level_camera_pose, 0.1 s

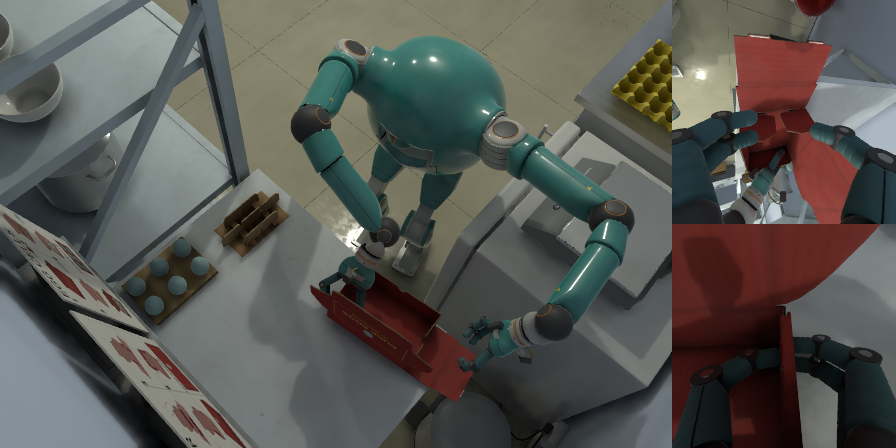R 40 1348 448, -50 64 -59, -80 -7 60, 4, tips 0 -11 128, 12 12 129, -12 11 131. L 337 1284 333, -58 81 -3, -43 -34 -84, 53, tips 0 36 133, 12 -34 133, -12 -34 133. Base. Camera 1376, 3 89 45, 100 -4 0
R510837362450564441420493560004t500500500i500500500m500500500 L584821333442581497457466416053t500500500i500500500m500500500 B500500500

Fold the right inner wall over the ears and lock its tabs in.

R510837362450563441420493560000t500511494i500491496m500490495 L577822335443579522448487415053i500501500
